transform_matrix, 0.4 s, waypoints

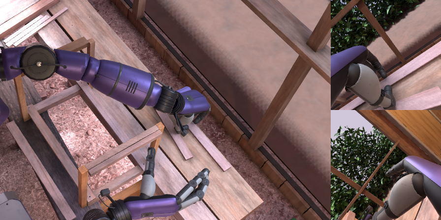R 783 -315 256, 87 50 -1, 50 -86 4, 168, tips 26 -19 216, 37 182 218, 7 183 219, -22 184 213, -49 181 180. L 1056 -119 6, 6 -1 -100, -100 -1 -6, 15, tips 29 -52 195, 30 -109 197, 11 -76 126, -17 -71 112, -38 -69 101. Camera 176 -742 1644, 42 37 -83, 79 -59 13
right matrix: -0.016 0.501 0.865 0.783 0.040 -0.864 0.501 -0.315 0.999 0.042 -0.006 0.256; gripper: 0.168; thumb: 0.026 -0.019 0.216; index: 0.037 0.182 0.218; middle: 0.007 0.183 0.219; ring: -0.022 0.184 0.213; little: -0.049 0.181 0.180
left matrix: 0.005 -0.998 0.064 1.056 -1.000 -0.005 -0.009 -0.119 0.009 -0.064 -0.998 0.006; gripper: 0.015; thumb: 0.029 -0.052 0.195; index: 0.030 -0.109 0.197; middle: 0.011 -0.076 0.126; ring: -0.017 -0.071 0.112; little: -0.038 -0.069 0.101

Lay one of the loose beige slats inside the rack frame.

right matrix: -0.017 0.501 0.866 0.784 0.040 -0.865 0.501 -0.315 0.999 0.043 -0.006 0.256; thumb: 0.026 -0.018 0.216
left matrix: 0.003 -0.997 0.072 1.057 -1.000 -0.003 -0.001 -0.120 0.002 -0.072 -0.997 0.004; gripper: 0.000; thumb: 0.029 -0.056 0.195; index: 0.031 -0.106 0.196; middle: 0.011 -0.076 0.123; ring: -0.017 -0.072 0.110; little: -0.037 -0.069 0.099
